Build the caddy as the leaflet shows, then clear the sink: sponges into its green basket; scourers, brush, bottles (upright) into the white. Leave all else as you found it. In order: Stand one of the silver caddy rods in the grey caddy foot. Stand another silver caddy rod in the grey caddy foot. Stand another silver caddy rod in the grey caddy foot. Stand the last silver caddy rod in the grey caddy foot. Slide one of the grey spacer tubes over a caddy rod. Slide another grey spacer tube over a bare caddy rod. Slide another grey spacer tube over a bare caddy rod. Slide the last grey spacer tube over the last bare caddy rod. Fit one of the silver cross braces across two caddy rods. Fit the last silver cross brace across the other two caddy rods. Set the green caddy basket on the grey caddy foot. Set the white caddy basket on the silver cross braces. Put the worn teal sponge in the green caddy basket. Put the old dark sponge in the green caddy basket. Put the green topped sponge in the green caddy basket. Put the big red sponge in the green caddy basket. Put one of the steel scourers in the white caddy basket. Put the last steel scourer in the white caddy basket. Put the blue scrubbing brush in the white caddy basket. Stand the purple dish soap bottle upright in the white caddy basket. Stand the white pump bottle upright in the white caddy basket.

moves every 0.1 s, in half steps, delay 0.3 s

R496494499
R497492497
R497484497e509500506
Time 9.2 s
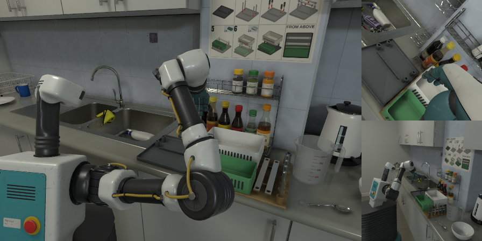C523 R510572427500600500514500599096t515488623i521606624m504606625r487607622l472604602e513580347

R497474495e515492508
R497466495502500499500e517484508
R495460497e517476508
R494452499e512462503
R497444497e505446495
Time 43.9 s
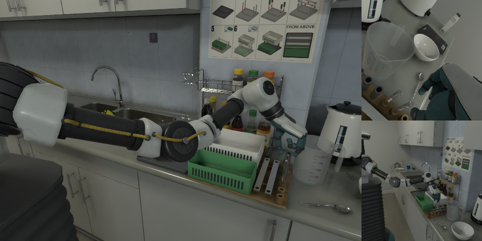C523 R586593408503600499595497470014t515526625i515568626m506543574r490540566l478539560e495563371

hold
hold
R495496497
hold
R495494497
hold
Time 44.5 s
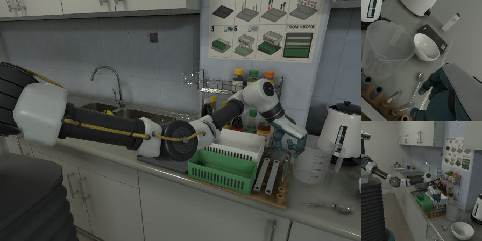C523 R586594408503600499595497470014t515526625i515568626m506543574r490540566l478539560e495563372

hold
R496516499
R498536500502502500500
R498540500
R497534497500500498500
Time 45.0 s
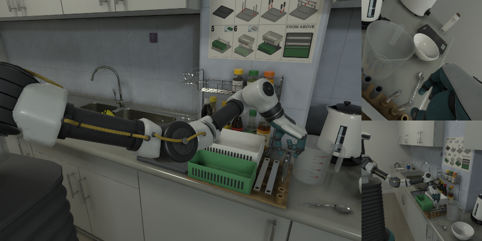C523 R586594408503600499595497470014t515526625i515568626m506543574r490540566l478539560e495563371

R495518497
hold
hold
R497496497
Rt500505500i501493500
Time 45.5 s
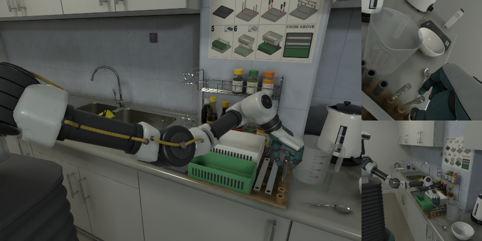C523 R586603408503600499595496470014t515526625i515568626m506543574r490540566l478539560e493566371

hold
Rt500505500i501492500
Rt500505500i500493500
Rt500505500i500493500
Rt500505500i501492499
Rt500501500i501496499
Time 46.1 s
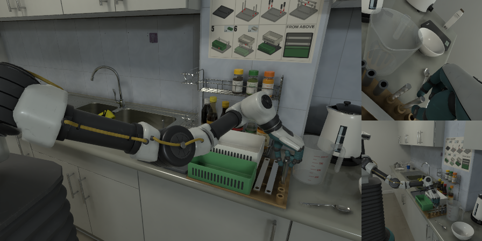C523 R586603408503600499595496470005t515531625i516560626m506543574r490540566l478539560e493566371

Rt500506498i501493497l501500499
Rt501511496i502489496m500500497r500500497l501500497
Rt501512496
R496492499i502489496m500500497r500500497
R496476499m500500497r500500497l501501497
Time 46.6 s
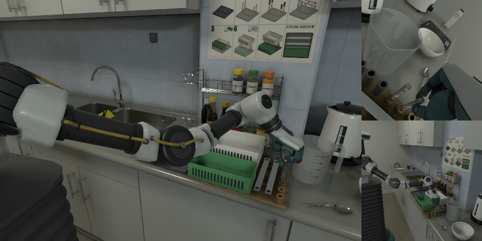C523 R586603408503600499595496470001t515533625i516555626m506543574r490540566l479539559e493566371

R496456499i501488496m500500497
R497444497m500500497r500500497
R492440500500498502500m500500497r500500497l500500498
R473438518499488504500
R452436538496476507500m500500497r500501497l500500498
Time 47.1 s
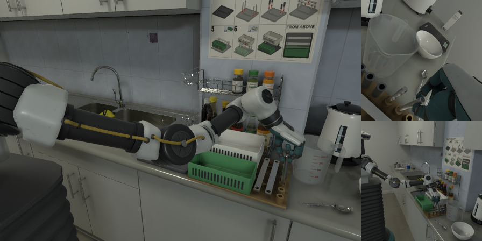C523 R586598409504600499595496470000t515534624i516555626m506544569r490540561l479540555e494565371

R427444554495464511500
R410454565495454511500
R400466566493448511500t502511497i502489496m500501498r499501499l500501499
R396476565493444511500
R392484563493442511500
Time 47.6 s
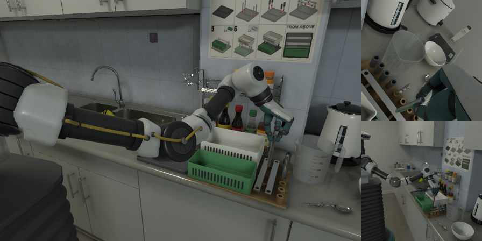C523 R575583418498600497600502490000t515534624i516555626m506544565r490541557l479540552e494564373

R391490560494440509500r500501499l500501499
R389496560496438507500
R389500560496438507500
R391504560499438506500
R390506562501436504500
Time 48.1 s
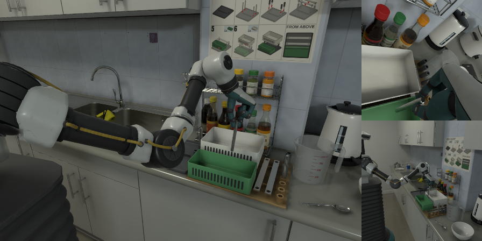C523 R547579435494599488590510542001t515534624i516555626m506545563r490542556l478541551e487571377

R394508563503438503500
R395510567505438503500
R397514570507442504500
R401512571510446502500
R400512573512450503500
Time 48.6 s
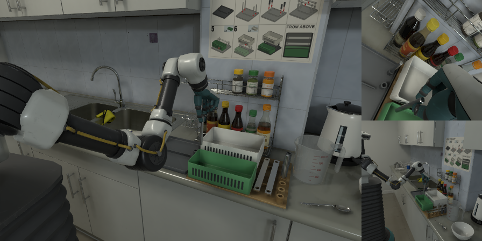C523 R519581452499599486552512584001t515534625i516555626m506545563r490543556l478541551e475578384

R402512575514452503500
R404512574514456503500
R402514573512458503500
R406514568511460505500
R416518558509468504500
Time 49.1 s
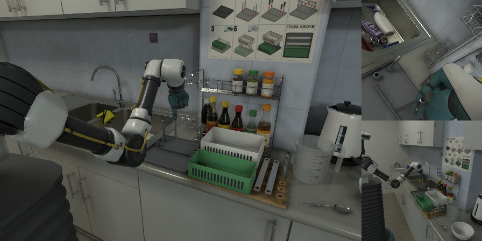C523 R493585472502600495507505600001t515534625i516555626m506545563r490543556l478541551e460580393

R444526536508480502500
R477534511
R496524499502498500500
hold
hold
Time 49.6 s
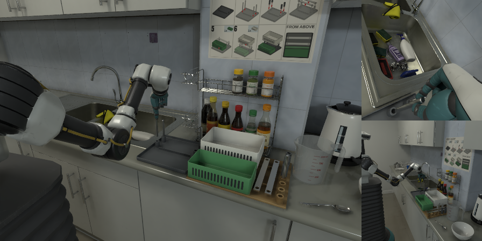C523 R473592487499600503479497598001t515534625i516555626m506545563r490543556l478541551e448579400

hold
hold
R496502499
R496506499
R496508499
R496508499
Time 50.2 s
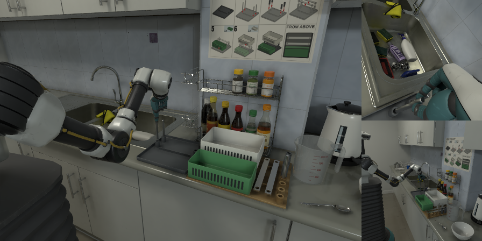C523 R473594487499600504478496598001t515534625i516555626m506545563r490543556l478541551e447580399

R496508499
R497506497
R499506498
R498508500
R498508500
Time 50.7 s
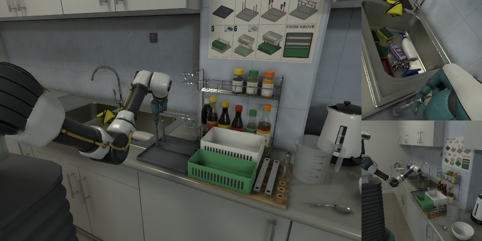C523 R473597487499600503478496598001t515534625i516555626m506545563r490543556l478541551e447582398

R496508499
R497508497
R499508498
R499508498
R498508500
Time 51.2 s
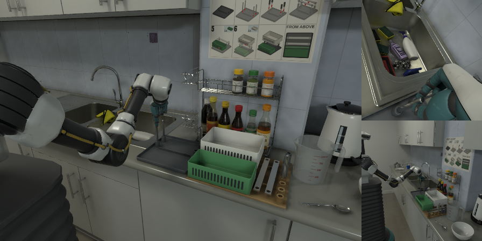C523 R473600487499600504478496598001t515534625i516555626m506545563r490543556l478541551e446582398

R496508499
R496506499
R498504500
R498500500
hold
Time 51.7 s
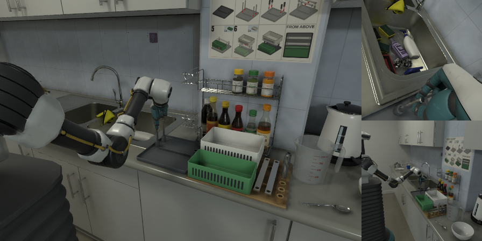C523 R473603487499600503478496598001t515534625i516555626m506545563r490543556l478541551e446583397

hold
Rt501506498i500495498
Rt500501500i500499500
Rt500498500i500502500
Rt500496500i500504500
Rt500490500i499512499m500500502r500499502l500499501
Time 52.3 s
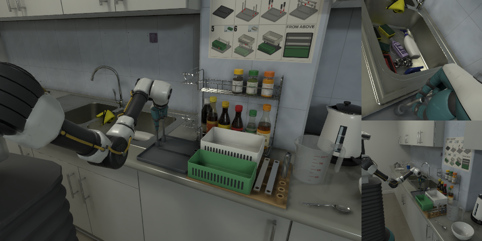C523 R473604487499600504478496598001t515534624i516555626m506545563r490543556l478541551e446584397

Rt500490500i499512499m500499505r500497503l501498505
Rt500496500i499508500m500499504r500498506l500499504
Rt500501500m500499507r500499504l500499503
R497482497m500501504r500500503l500499504
R499456498i500499500m500501504r500500502l501499504
